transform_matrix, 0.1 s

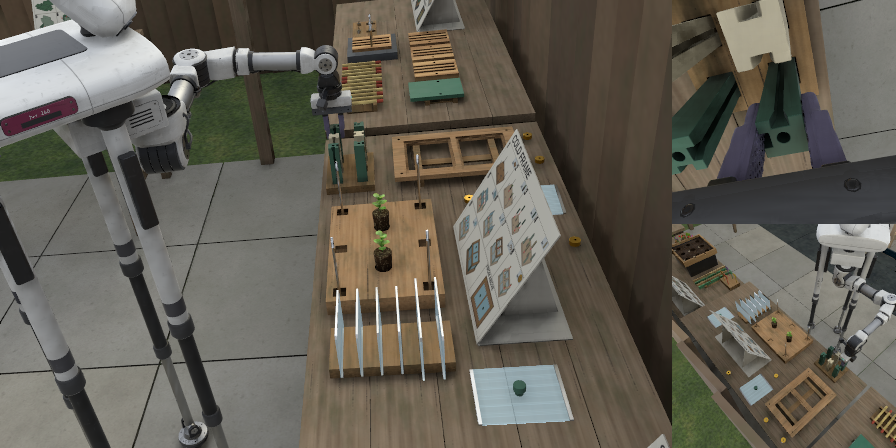R 770 92 112, 0 0 -100, -80 60 0, 28. Base. Camera -204 -1475 1058, 42 71 -56, 81 -57 -11
matrix: -0.600 -0.800 0.002 0.770 -0.800 0.600 -0.001 0.092 0.000 -0.002 -1.000 0.112; gripper: 0.028
base: 0.000 0.000 0.000

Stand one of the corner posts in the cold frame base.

matrix: -0.600 -0.800 0.002 0.770 -0.800 0.600 -0.001 0.092 0.000 -0.002 -1.000 0.115; gripper: 0.000
